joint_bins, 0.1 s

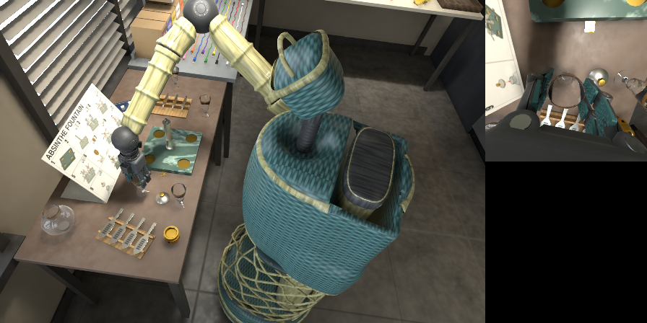R joints 124 9 50 111 117 51 171, 614 102 870, 1 0 -100, -100 2 -1, 55. Torso joints 570. Base. Camera 34 593 1869, 19 -59 -78, -92 -39 7

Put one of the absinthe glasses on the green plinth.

133 132 122 128 134 126 117 111 128 128 128 128
